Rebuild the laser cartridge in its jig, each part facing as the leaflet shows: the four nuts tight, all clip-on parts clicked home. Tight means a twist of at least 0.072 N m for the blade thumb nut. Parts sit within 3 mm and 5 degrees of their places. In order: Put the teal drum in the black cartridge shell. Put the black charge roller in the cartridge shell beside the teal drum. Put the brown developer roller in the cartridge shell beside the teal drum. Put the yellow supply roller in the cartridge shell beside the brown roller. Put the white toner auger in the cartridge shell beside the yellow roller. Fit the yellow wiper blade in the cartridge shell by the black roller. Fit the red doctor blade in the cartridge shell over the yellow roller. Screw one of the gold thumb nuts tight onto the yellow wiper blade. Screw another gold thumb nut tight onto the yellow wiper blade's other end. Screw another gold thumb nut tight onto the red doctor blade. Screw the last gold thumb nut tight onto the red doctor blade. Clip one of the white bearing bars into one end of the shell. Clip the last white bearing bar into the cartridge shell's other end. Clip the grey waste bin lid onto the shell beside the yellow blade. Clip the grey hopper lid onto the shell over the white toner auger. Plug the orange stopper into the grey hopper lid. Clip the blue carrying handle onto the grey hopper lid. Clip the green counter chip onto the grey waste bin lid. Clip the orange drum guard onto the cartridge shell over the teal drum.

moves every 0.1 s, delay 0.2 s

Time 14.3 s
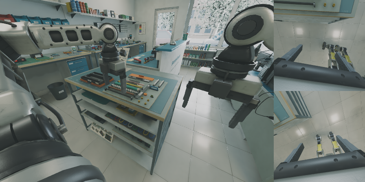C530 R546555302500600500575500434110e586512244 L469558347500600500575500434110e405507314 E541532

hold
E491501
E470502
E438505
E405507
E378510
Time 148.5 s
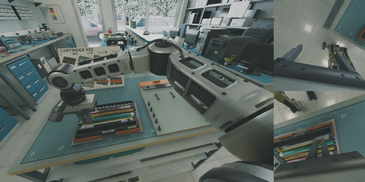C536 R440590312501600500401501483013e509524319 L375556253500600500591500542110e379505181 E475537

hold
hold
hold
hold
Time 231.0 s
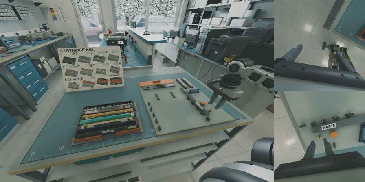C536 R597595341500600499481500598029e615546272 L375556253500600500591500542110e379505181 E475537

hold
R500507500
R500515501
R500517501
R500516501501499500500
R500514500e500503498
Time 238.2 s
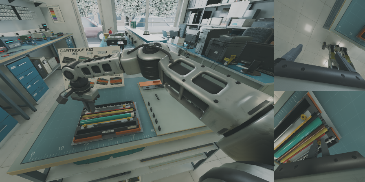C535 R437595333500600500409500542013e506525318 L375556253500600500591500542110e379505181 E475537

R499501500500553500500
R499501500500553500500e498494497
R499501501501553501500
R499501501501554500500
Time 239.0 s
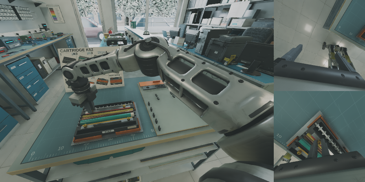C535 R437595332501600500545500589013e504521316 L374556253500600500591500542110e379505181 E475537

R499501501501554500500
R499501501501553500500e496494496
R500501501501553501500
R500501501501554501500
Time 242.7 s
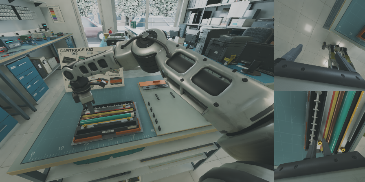C536 R437595333500600501573500432020e504519315 L375556253500600500591500542110e379505181 E475537

R500500500500445499500
R500500499500445500500
R500500500500446500500e502504502
R500500500500446500500
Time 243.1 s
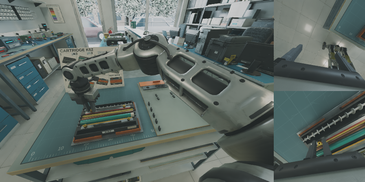C536 R437595333500600501600500508020e505522317 L375556253500600500591500542110e379505181 E475537

R500500500500445499500
R500501500500445499500e501505501
R500500500500445500500
R500500500500445500500
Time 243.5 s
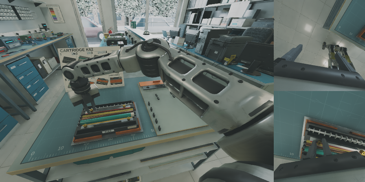C536 R437595333500600501562499579020e506524317 L375556253500600500591500542110e379505181 E475537

R500500500500445499500e501505501
R500500500500446499500
R500500500500446500500e501502501
R500501500499445500500
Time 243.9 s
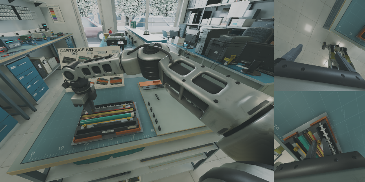C536 R437595333500600501484499599020e506526318 L374556253500600500591500542110e379505181 E475537

R500500500500445500500e500503501
R500500500500445500500
R500499501500445500500
R500500501500445499500e500501499
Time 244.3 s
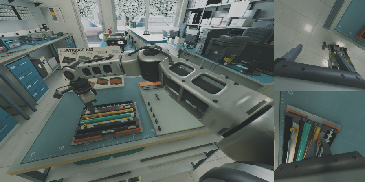C536 R437595332500600500417500556020e507528318 L375556253500600500591500542110e379505181 E475537

R500501500500445500500
R500500499500445500500
R500500500500446500500e501503501
R500500500500446500500
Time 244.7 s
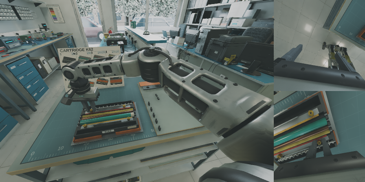C536 R437595333500600500403500476020e507529319 L375556253500600500591500542110e379505181 E475537

R500500500500445500500
R500501500500457500500e500501500
R500500500500479500500
hold
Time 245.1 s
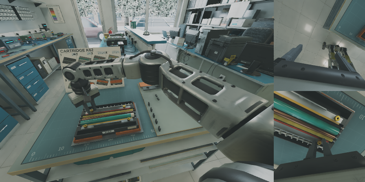C536 R437596333500600500449500414020e507531319 L375557253500600500591500542110e379506181 E475537

hold
hold
R500500500500501500489
hold
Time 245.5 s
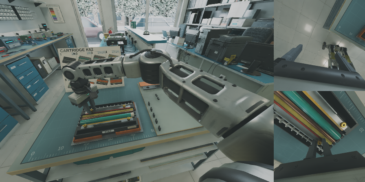C536 R437595333500600500459500409020e507530319 L374556253500600500591500542110e379505181 E475537

R500500500500500500500
hold
R500500501500512500500
R500500501500534500500
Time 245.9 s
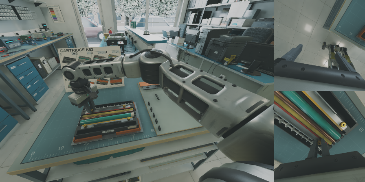C536 R437595332500600500458500409013e507530319 L375556253500600500591500542110e379505181 E475537

R500500501500550500500e499496499
R500500501500554500500
R500500501501555500500
R500500501501555500500
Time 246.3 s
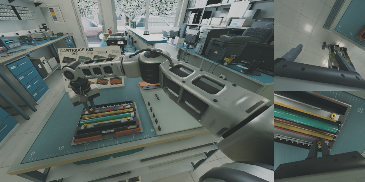C536 R437595333500600500412500452013e507529319 L375556253500600500591500542110e379505181 E475537

R500500501500555500500e499496499
R500500501500555500500
R500500501501555500500e500495499
R500500501501554500500
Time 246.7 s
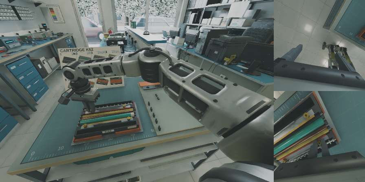C536 R437595333500600500405500532013e507528318 L374556253500600500591500542110e379505181 E475537

R500500501500554500500e500496499
R500500501500555500500
R500500501501555500500e498494498
R500500501501555500500
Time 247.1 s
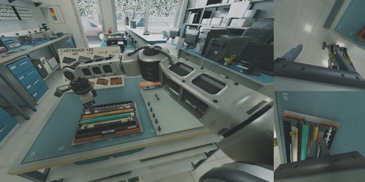C536 R437595333500600500459500591013e506527318 L374556253500600500591500542110e379505181 E475537

R500500501501555500500
R500500501500555500500e498494498
R500500501500555500500
R500500501501555500500
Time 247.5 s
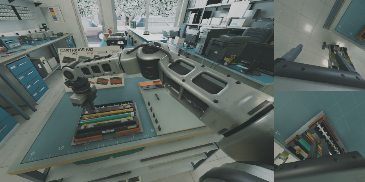C536 R437595332501600500539500592013e506524317 L374556253500600500591500542110e379505181 E475537

R500500501501555500500e498492497
R500500501501555500500
R500500501501555500500
R500500501501554500500
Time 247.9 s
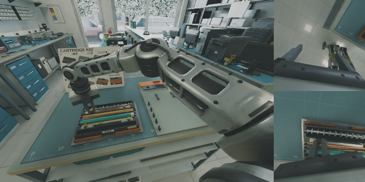C536 R437595332501600500594499533013e505522316 L375556253500600500591500542110e379505181 E475537

R500500501501554501500e499493498
R500500501501555501500
R500500501500555500500e496493496
R500500501500555500500
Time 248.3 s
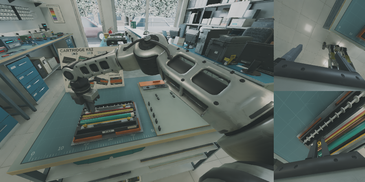C536 R437595332500600500589500454013e504520316 L375556253500600500591500542110e379505181 E475537

R500500501501555500500e496492495
R500500501501555500500
R500500501501542500500
R500500501500520500500
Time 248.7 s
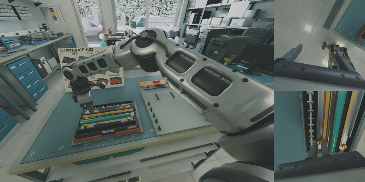C536 R437595333500600500526500403013e503517314 L375556253500600500591500542110e379505181 E475537

R500500501500506500500
hold
hold
R500500501500499500510
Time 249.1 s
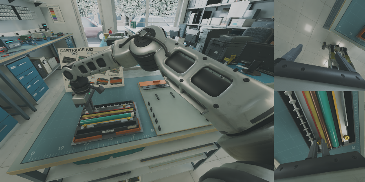C536 R437595332500600500507500400013e502517314 L375556253500600500591500542110e379505181 E475537

R500500501500499500506
hold
hold
R500500499500487500500
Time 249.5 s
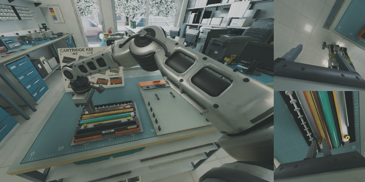C536 R437595333500600500508500400019e502517313 L375556253500600500591500542110e379505181 E475537

R500500499500466500500e501501501
R500500500500451500500
R500500500500446500500
R500500500500445500500e504504503
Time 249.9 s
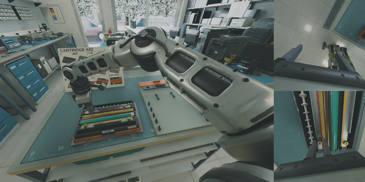C536 R437595333500600500549500413019e503518314 L375556253500600500591500542110e379505181 E475537

R500500500500445500500
R500500500500445500500
R500501500500445500500e502506503
R500500500500445500500
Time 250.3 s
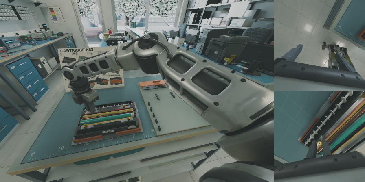C536 R437595333500600500599500488019e505521316 L375556253500600500591500542110e379505181 E475537

R500499500500445499500
R500500500500446499500e501505501
R500501501500446500500
R500500500500445500500
